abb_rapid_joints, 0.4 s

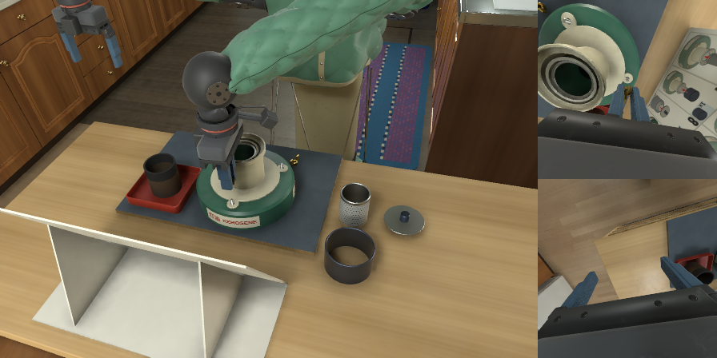R joints 124 66 -105 114 -71 99 -132, 653 -387 224, 0 0 -100, 0 100 0, 110. L joints 123 19 -126 84 -56 72 147, 869 41 136, 0 0 -100, 99 13 0, 13. Torso joints 515. Camera 1367 335 663, -67 -29 -68, -34 94 -6
T_ROB_R: MoveAbsJ [124.3,66.0,-105.4,114.0,-71.4,99.0,-132.4], vmax, fine, tool0;
T_ROB_R: g_MoveTo 110.0;
T_ROB_L: MoveAbsJ [122.6,19.4,-125.6,84.0,-55.8,72.5,147.1], vmax, fine, tool0;
T_ROB_L: g_MoveTo 12.6;
Set_torso [515.0];

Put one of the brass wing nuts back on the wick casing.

T_ROB_R: MoveAbsJ [124.3,66.0,-105.4,114.0,-71.4,99.0,-132.5], vmax, fine, tool0;
T_ROB_L: MoveAbsJ [122.0,19.5,-125.9,84.3,-56.3,71.7,147.1], vmax, fine, tool0;
T_ROB_L: g_MoveTo 0.2;
